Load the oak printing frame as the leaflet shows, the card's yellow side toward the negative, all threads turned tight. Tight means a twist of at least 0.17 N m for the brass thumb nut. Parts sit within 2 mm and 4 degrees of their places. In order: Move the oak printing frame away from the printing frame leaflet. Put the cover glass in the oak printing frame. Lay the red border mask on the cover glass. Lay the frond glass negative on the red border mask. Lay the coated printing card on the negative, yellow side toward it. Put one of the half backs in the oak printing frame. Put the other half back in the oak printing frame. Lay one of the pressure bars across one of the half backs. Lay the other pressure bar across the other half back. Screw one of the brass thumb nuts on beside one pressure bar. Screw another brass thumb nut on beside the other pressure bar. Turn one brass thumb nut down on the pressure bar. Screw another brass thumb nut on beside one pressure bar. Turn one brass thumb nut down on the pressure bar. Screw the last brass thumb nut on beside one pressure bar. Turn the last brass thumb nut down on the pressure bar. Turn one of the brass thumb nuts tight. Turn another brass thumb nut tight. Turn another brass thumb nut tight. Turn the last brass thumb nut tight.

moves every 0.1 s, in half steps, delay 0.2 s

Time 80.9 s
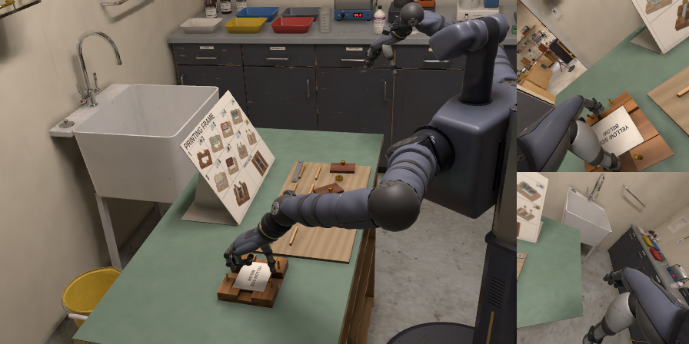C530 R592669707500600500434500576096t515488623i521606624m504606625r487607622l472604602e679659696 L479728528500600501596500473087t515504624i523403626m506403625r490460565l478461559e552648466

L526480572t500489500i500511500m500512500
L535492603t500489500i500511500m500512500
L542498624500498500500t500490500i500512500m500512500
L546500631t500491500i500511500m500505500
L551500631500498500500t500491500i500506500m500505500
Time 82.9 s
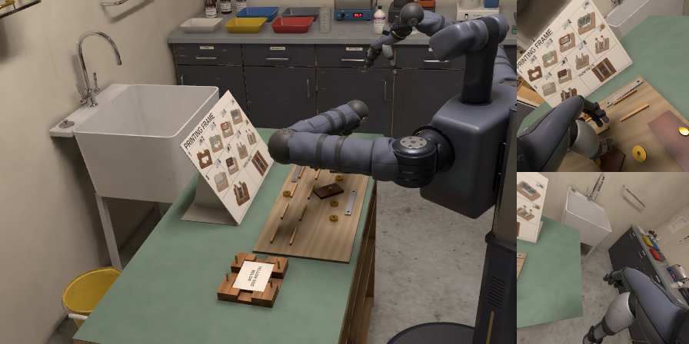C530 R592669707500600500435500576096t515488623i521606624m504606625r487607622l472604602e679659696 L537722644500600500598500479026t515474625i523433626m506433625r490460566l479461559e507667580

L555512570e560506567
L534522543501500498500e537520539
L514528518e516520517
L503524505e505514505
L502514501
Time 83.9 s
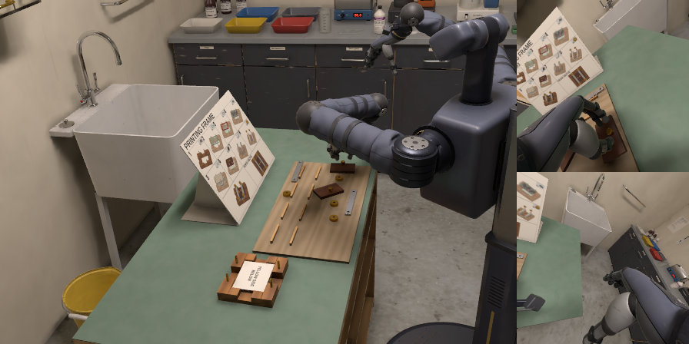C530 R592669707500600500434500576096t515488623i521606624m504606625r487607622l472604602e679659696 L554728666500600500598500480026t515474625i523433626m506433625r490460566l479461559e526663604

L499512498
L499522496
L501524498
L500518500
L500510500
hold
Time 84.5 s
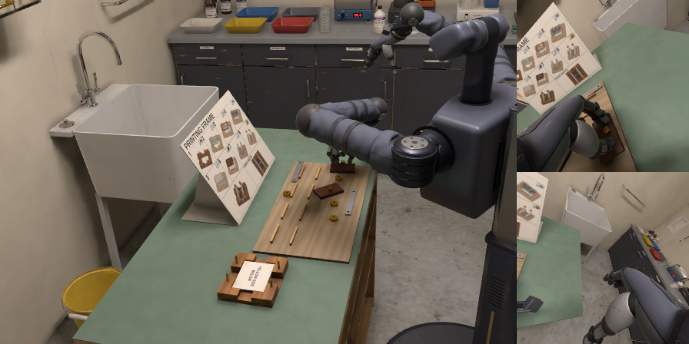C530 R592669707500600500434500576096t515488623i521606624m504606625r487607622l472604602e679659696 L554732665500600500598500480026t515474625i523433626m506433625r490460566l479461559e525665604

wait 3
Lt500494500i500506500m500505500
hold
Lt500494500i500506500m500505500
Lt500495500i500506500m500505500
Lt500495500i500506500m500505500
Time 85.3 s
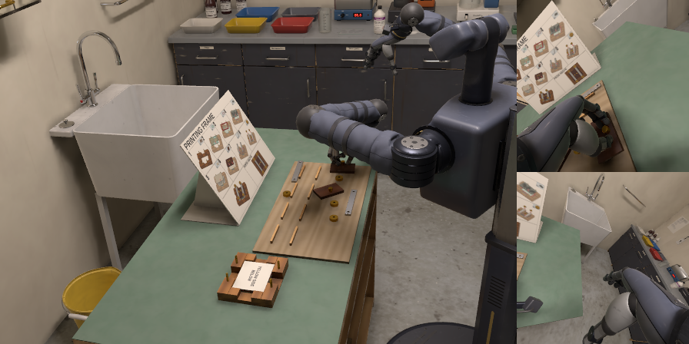C530 R592669707500600500434500576096t515488623i521606624m504606625r487607622l472604602e679659696 L554733665500600500598500480017t515469625i523438626m506437626r490460566l479461559e526666604

Lt500495500i500506500m500506500
Lt500499500i500502500m500506500
Li500501499m500503499
Lt500493498i499505498
Lt501489497i499506498m500502498r500500497l500500498
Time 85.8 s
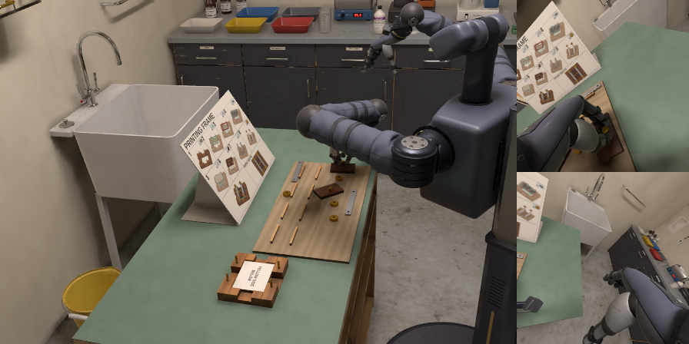C530 R592669707500600500434500576096t515488623i521606624m504606625r487607622l472604602e679659696 L554733666500600500598500480008t515466625i524443626m506444626r490460566l479461559e526666604

Ll501500497
Lr500500497
Lm500503498r500500497l501499498
Ll500500498
Lr500500497l500500498
L500490500
L500474500m500503499r500499498l500499498
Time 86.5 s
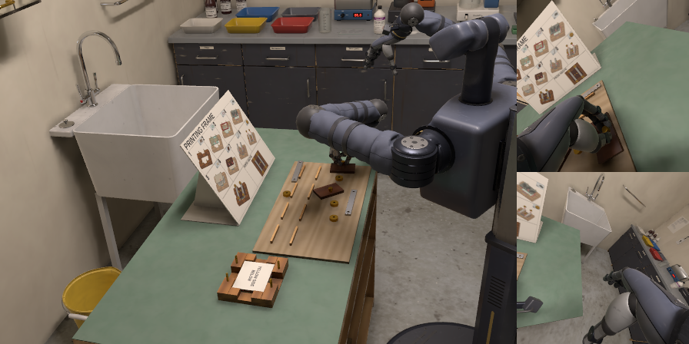C530 R592669707500600500434500576096t515488623i521606624m504606625r487607622l472604602e679659696 L554733665500600500598500480006t515464625i524444626m506444625r490460561l479460555e526666604

L501460498
L499454498
L494454492r500499499l500499499e493468490
L485458479
L468470458
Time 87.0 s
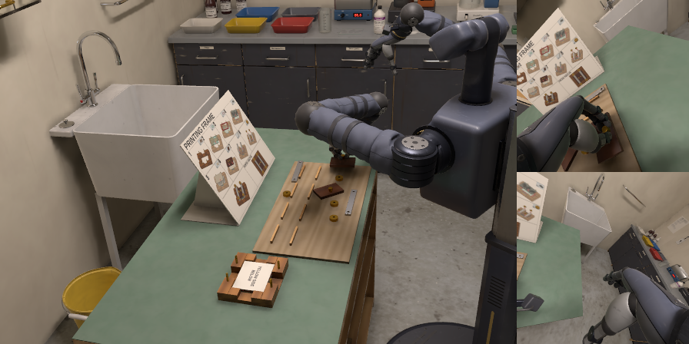C530 R592669707500600500434500576096t515488623i521606624m504606625r487607622l472604602e679659696 L554726665500600500598500480006t515464625i524444626m506444625r490459558l478459553e525662603

L447484431500502500500m500504498r500499499e446472435
L432494410e439460414
L425498398t501490497i498506498e436468397
L424500393498502499500t501489496r500499499l500500499e437486385
L424500393t502488496i498507498m500505498e442496374
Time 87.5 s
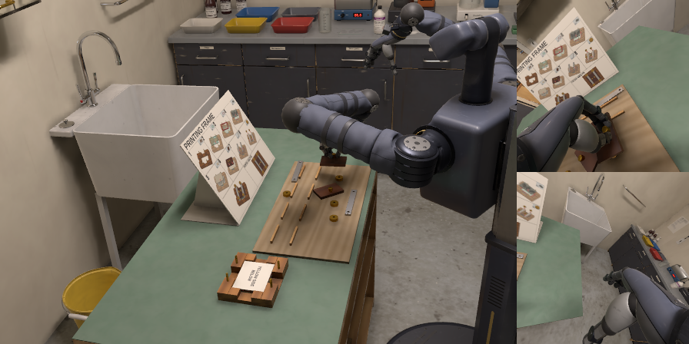C530 R592669707500600500434500576096t515488623i521606624m504606625r487607622l472604602e679659696 L543719651499600501598501479006t515464625i524444626m506444625r490458557l478458552e514654589

L424500392498502499500e453498364
L427500388e466500355
L432498387499502502500m499505498
L434498386
L436498387500502500500
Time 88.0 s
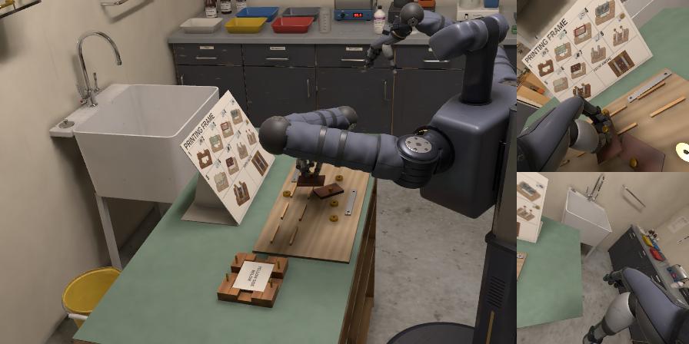C530 R592669707500600500434500576096t515488623i521606624m504606625r487607622l472604602e679659696 L523719622500600500597500478005t516464625i524443626m507444625r490457556l478458551e500652554

L437500385
L440500381498502499500
L442500380
L444498380499502502500
L447500379
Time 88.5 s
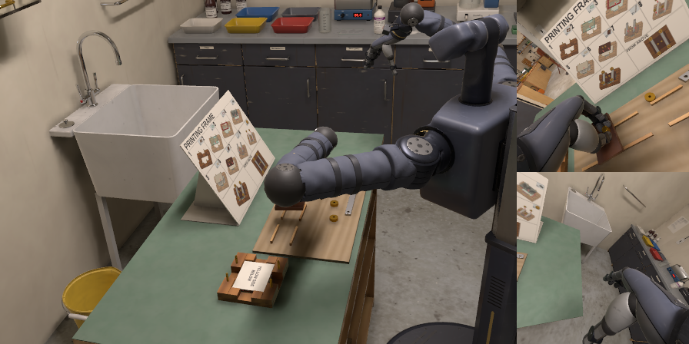C530 R592669707500600500434500576096t515488623i521606624m504606625r487607622l472604602e679660696 L505719591500600500597500475005t516464624i524443626m506444625r490457556l478458551e505662508

L447500377500502500500
L450500376e625556408
L454500377499502502500e621552432
L455500377e609538452
L458500382498502499500e593530464
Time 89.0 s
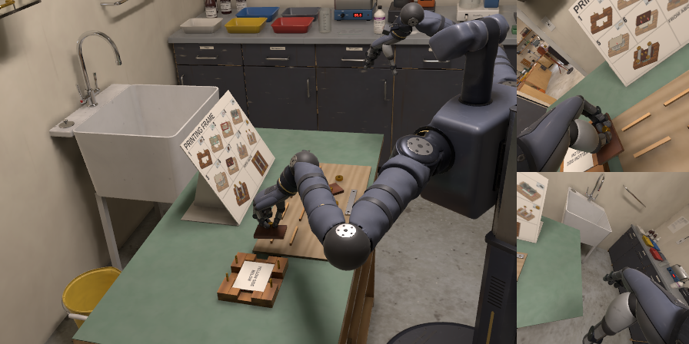C530 R592669707500600500434500576096t515488623i521606624m504606625r487607622l472604602e679659696 L490719558500600500596500474005t516464624i524443626m506444625r490457556l478458551e535678473

L462500392498502499500e573520477
L470502415e549510487
L481506443e531506492
L488508468
L496508486
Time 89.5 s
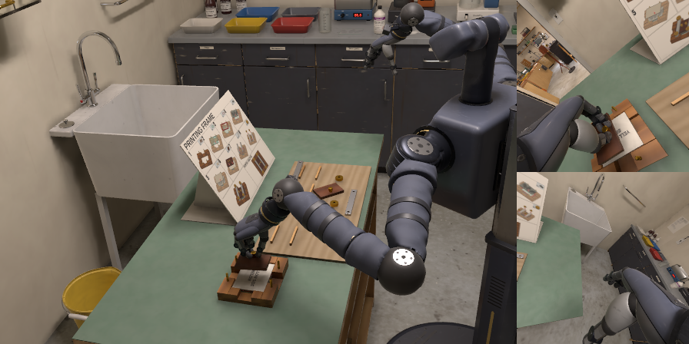C530 R592669707500600500434500576096t515488623i521606624m504606625r487607622l472604602e679659696 L480719529500600500596500472005t516464624i524443626m506444625r490457556l478458551e558685464

L499506498t500489497m500504498
hold
hold
Lt501490497
Lt501492498i499506498m500503499
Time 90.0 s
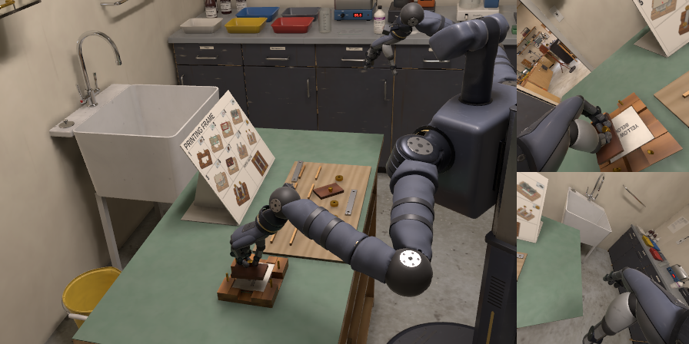C530 R592669707500600500434500576096t515488623i521606624m504606625r487607622l472604602e679659696 L478721524500600500596500472005t515464625i524444626m506444625r490457556l478458551e560686463

L500500500500502500500
Lr500500501l501500501
hold
hold
L500516500500498500500
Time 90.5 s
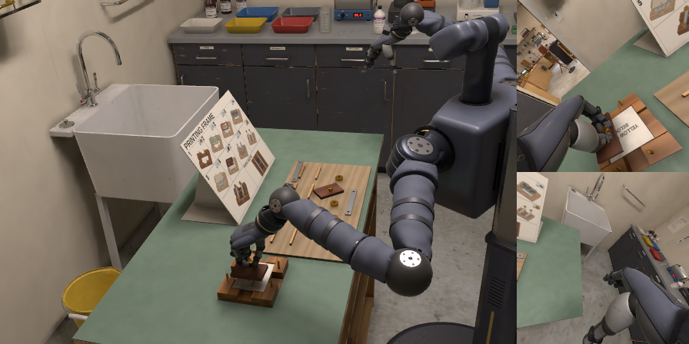C530 R592669707500600500434500576096t515488623i521606624m504606625r487607622l472604602e679659696 L478721524500600500596500471006t515464625i524444626m506444626r490457557l478458552e560686463

L500534500
L500536500
L500528500
L500520500
L500514500e504510501
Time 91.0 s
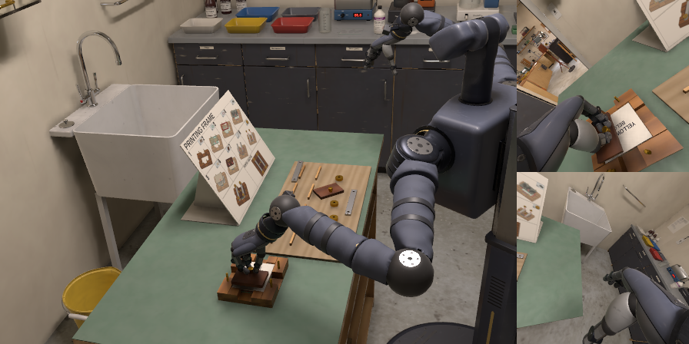C530 R592669707500600500434500576096t515488623i521606624m504606625r487607622l472604602e679659696 L478727524500600500596500472006t515464625i524444626m506444626r490457557l479458552e560686463

L500508500
hold
Lt502491497
Lt502490497
Lt502489497i499506498m500504498r499500499l500500499
Lt502488496i498507497
hold
Lr500500499
Lt501491497i499505498
